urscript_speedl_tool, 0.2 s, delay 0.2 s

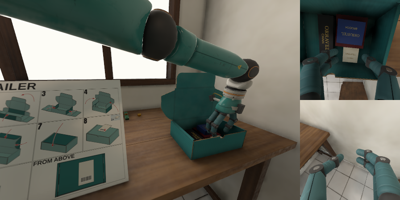R 544 104 38, 56 63 54, 71 -1 -71, 30, tips 0 -24 145, 12 23 147, -12 23 147. L 282 219 364, -5 99 14, 95 0 30, 58, tips 0 38 146, 12 -37 146, -12 -36 147. Base. Head 46 14. Camera 281, 0 24 97, 100 0 0

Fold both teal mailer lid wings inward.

speedl(in_tool([0.000, 0.000, 0.000, 0.00, 0.00, 0.00]), a=5) # right
rq_move(194) # right
set_thumb([0.000, 0.000, 0.000]) # right
set_index([0.000, 0.000, 0.000]) # right
set_middle([0.000, 0.000, 0.000]) # right
speedl(in_tool([-0.024, 0.017, -0.139, 0.01, 0.09, 0.60]), a=5) # left
rq_move(165) # left
set_thumb([0.000, -0.005, -0.005]) # left
set_index([0.000, -0.002, 0.000]) # left
set_middle([0.000, -0.003, -0.005]) # left
set_base([0.000, 0.000, 0.00])
set_head([0.00, 0.00])
